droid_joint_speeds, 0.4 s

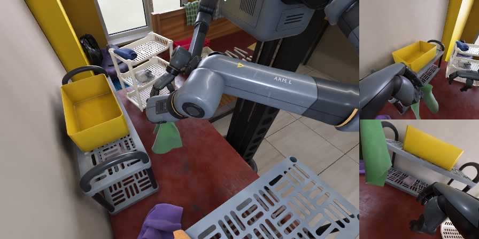R joints -10 43 -54 113 -21 -40 77, 381 -84 166, 5 26 -96, 99 9 8, 50, tips 17 14 123, 27 80 125, 6 80 124, -16 80 121. L joints -4 68 -16 134 75 -50 30, 429 167 362, -27 -47 -84, -92 37 9, 1, tips 16 -41 122, 25 -58 125, 6 -59 124, -13 -53 121. Torso joints 870. Base. Camera 500 534 743, -19 -63 -75, -94 33 -3

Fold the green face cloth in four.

[0.00, 0.00, 0.00, 0.00, 0.00, 0.00, 0.00, 0.48, 0.000, 0.000, 0.000, 0.000, 0.000, 0.000, 0.000, 0.000, 0.000, 0.000, 0.000, 0.000, 0.00, 0.00, 0.00, 0.00, 0.00, 0.00, 0.00, 1.00, 0.000, 0.000, 0.000, 0.000, 0.000, 0.000, 0.000, 0.000, 0.000, 0.000, 0.000, 0.000, 0.000, 0.000, 0.000, 0.000]
